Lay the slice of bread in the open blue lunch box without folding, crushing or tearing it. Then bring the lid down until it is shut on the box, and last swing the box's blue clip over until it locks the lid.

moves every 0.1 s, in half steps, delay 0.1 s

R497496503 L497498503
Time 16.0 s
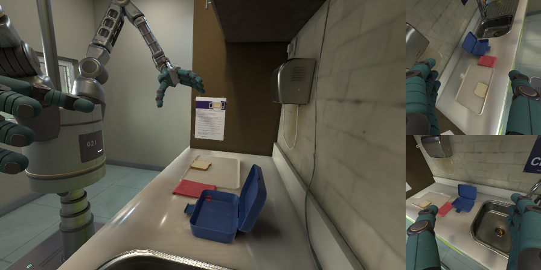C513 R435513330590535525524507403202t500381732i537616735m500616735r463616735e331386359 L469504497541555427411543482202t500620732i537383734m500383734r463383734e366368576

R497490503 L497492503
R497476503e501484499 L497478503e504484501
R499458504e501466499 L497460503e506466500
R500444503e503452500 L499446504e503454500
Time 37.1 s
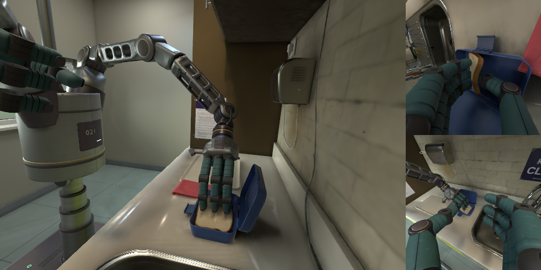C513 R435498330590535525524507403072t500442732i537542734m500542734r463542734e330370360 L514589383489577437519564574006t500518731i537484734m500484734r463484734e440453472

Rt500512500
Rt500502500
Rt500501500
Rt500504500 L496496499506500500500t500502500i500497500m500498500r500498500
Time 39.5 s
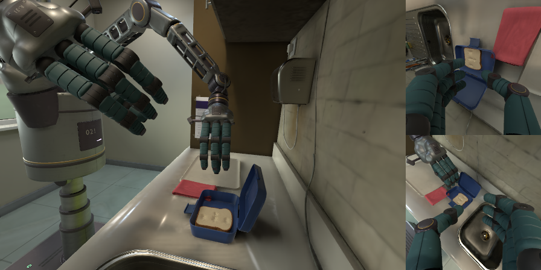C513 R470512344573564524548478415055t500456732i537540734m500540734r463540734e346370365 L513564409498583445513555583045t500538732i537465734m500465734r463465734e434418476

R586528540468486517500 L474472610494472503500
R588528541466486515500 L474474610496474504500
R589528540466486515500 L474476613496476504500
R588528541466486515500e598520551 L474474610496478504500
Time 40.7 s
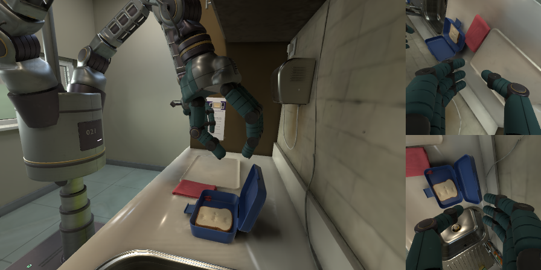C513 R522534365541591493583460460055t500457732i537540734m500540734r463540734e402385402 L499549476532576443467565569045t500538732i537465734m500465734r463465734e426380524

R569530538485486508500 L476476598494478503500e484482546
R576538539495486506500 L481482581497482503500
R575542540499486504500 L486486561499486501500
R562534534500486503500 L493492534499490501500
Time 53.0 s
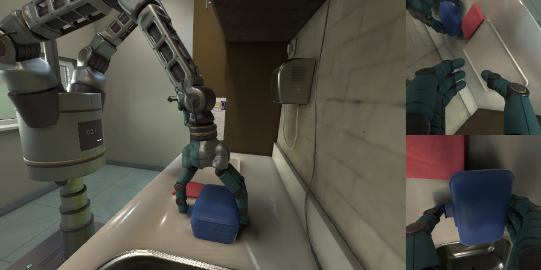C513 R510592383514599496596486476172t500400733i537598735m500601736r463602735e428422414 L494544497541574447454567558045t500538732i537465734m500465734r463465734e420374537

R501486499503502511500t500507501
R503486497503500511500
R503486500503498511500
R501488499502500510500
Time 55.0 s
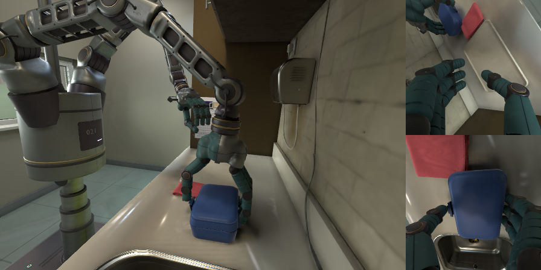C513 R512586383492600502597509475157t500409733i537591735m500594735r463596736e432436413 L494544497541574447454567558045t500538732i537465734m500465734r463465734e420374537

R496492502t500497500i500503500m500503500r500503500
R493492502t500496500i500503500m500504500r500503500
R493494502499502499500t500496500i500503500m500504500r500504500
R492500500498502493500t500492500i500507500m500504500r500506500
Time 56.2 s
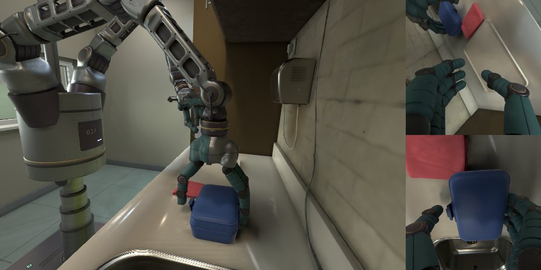C513 R510588383502600500597498475177t500396732i537601735m500601735r463602735e430427415 L494544497541574447454567558045t500538732i537465734m500465734r463465734e420374537

R500496497t500505500i500496500m500495500r500496500
R506498497m500495500
R508498497t500504500i500496500m500495500r500496500
R507498498t500502500i500496500m500495500r500496500
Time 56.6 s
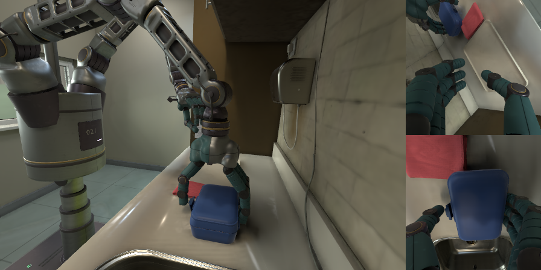C513 R511588383502600500597498475169t500400732i537598735m500597734r463599735e430428414 L494544498541574447454567558045t500538732i537465734m500465734r463465734e420374537

R504496498t500502500i500496500m500495500r500496500
R503496500i500496500m500495500r500496500
R504494498t500503500i500495500m500494500r500496500
R506494497500500500500t500503500i500495500m500494500r500496500
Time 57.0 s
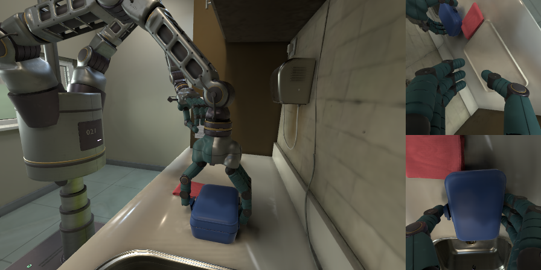C513 R513588383502600500597498475161t500402732i537594735m500591734r463595735e430430414 L494544497541574447454567558045t500538732i537465734m500465734r463465734e420374537

Rt500504500i500495500m500494500r500495500
R500496500t500499500i500495500m500494500r500495500
R497496500501500501500t500498500i500495500m500499500r500495500
Ri500495500r500495500
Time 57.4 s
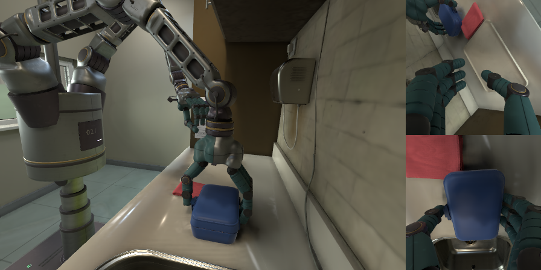C513 R514588382501600500597499475155t500403732i537588735m500586734r463589735e430431414 L494544497541574447454567558045t500538732i537465734m500465734r463465734e420374537

R499496499i500495500r500495500
Ri500495500r500501500
R497494500499500501500i500495500r500501500
Rt500503500i500499500m500499500r500499500
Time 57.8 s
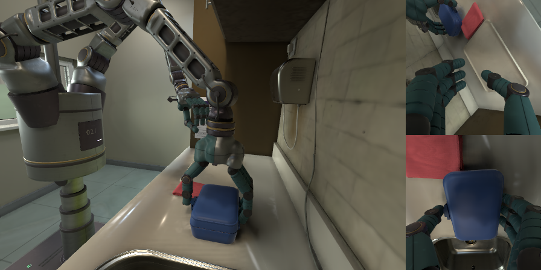C513 R514588382500600500597500475157t500401732i537583734m500586734r463588734e430431414 L494544497541574447454567558045t500538732i537465734m500465734r463465734e420374537

Rt500514501i500496501m500494501r500494501
Rt500523501i500491501m500490501r500489501
Rt500528501i500487501m500487501r500486501
Rt500525501i500486500m500487501
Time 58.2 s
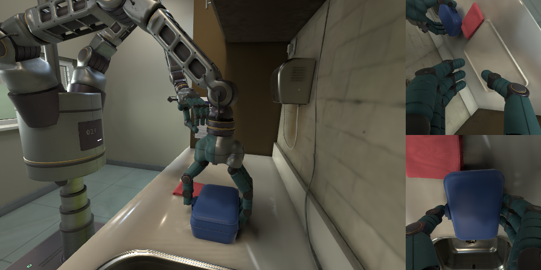C513 R514588382500600500597500475151t500406732i537583735m500585734r463587735e431431414 L494544497541574447454567558045t500538732i537465734m500465734r463465734e420374537

Rt500524501i500484500m500485501r500484501
hold
Rt500519502i500487501m500487501r500486501
Rt500510501i500493500m500494500r500493500
Rt500501500i500501500m500501500r500501500
Rt500499500r500502500
Rt500499500i500502500m500502500r500502500
Rt500498500i500502500m500502500r500502500
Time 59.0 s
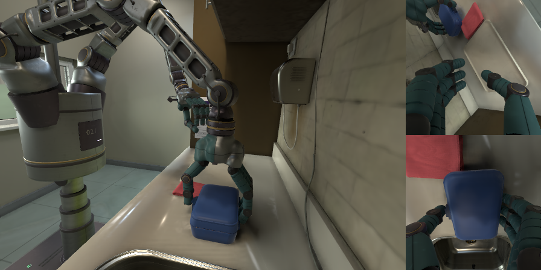C513 R514588382500600500597500475152t500406732i537584735m500586735r463588735e431431414 L494544497541574447454567558045t500538732i537465734m500465734r463465734e420374537

Rt500497500i500503500m500504500r500503500
Rt500492500i500512500m500511500r500509500
Rt500489500i500517500m500513500r500513500
Rt500484500i500518500m500517500
Rt500483500i500515500m500518500r500512501
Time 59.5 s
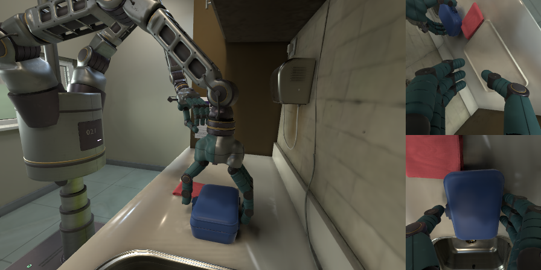C513 R514588382500600500597500475172t500397732i537598735m500598735r463598735e431431414 L494544497541574447454567558045t500538732i537465734m500465734r463465734e420374537

Rt500487501i500514500m500516500r500511501
R497488500t500493501i500510500m500510500
R497470500500500497500i500507500r500508499
R496446499500500494500t500498500r500506499
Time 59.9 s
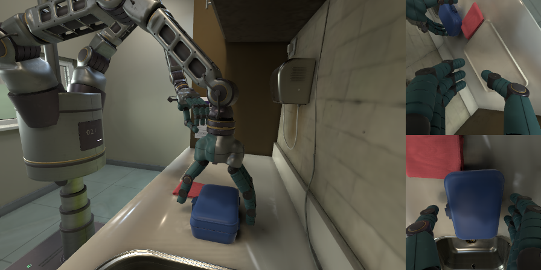C513 R514587382500600500597500475202t500382732i537615735m500616735r463611736e431431414 L494544497541574447454567558045t500538732i537465734m500465734r463465734e420374537

R493422499498500493500t500498499
R484410493498500493500
R470410485498498490500
R452422472498494487500
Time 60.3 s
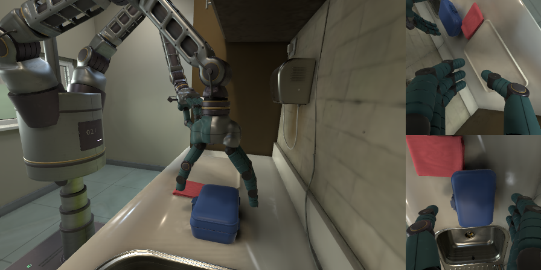C513 R512572382506600498597493475202t500381732i537617735m500617735r463617735e426416415 L494544498541574447454567558045t500538732i537465734m500465734r463465734e420374537

R437438462498490479500
R427450455498486476500
R416456449499486475500
R416458446499486477500
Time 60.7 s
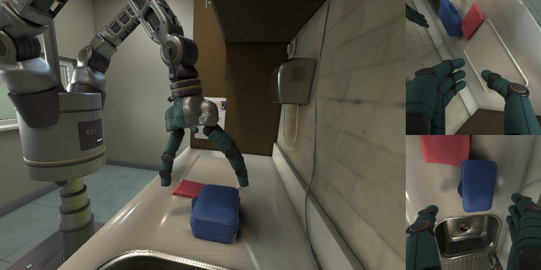C513 R500559374524597497596476484202t500381732i537617735m500617735r463617735e411394406 L494544498541574447454567558045t500538732i537465734m500465734r463465734e420374537

R424462450499488480500
R432466458501490484500e417470408
R441472464502492486500e424482415
R451476467501492487500e428492421
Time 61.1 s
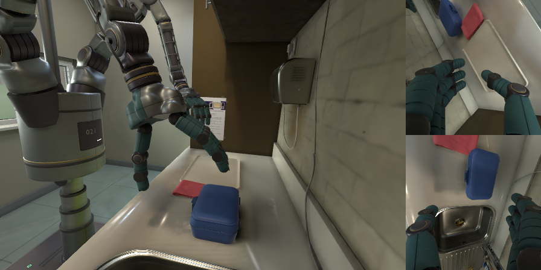C513 R485552365539592497592461493202t500381732i537617735m500617735r463617735e390381387 L494544497541574447454567558045t500538732i537465734m500465734r463465734e420374537

R455478472501494490500
R458480474501494490500
R461478477502494489500
R462480476502494489500
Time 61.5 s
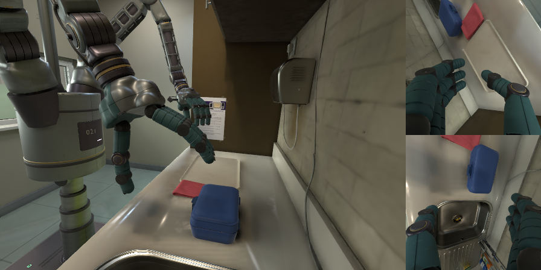C513 R476548359547588498588452498202t500381732i537617735m500617735r463617735e374378372 L494544497541574447454567559045t500538732i537465734m500465734r463465734e420374537

R464482477501494490500
R465484481501494490500
R465482481501494490500
R465482478501494490500
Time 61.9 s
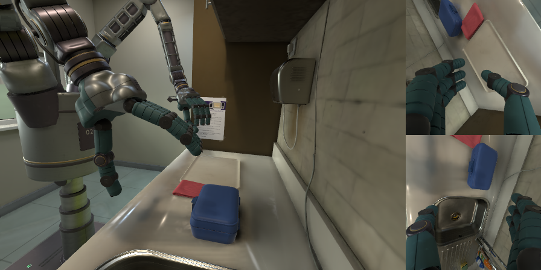C513 R469544355554584500584446502202t500381732i537617735m500617735r463617735e359379361 L494544497541574447454567559045t500538732i537465734m500465734r463465734e420374537

R471482481501494490500
R481490491
hold
hold
